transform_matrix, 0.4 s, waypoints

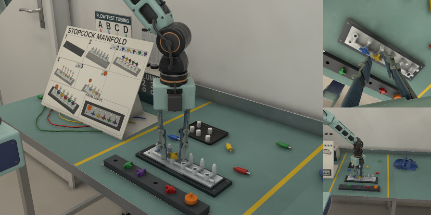R 426 -216 57, 0 0 -100, 71 -71 0, 33. Base. Camera -179 -740 520, 67 62 -40, 68 -73 -1
matrix: 0.707 0.707 -0.001 0.426 0.707 -0.707 0.004 -0.216 0.003 -0.004 -1.000 0.057; gripper: 0.033
base: 0.000 0.000 0.000

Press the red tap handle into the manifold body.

matrix: 0.707 0.707 -0.002 0.425 0.707 -0.707 0.003 -0.216 0.001 -0.004 -1.000 0.062; gripper: 0.032
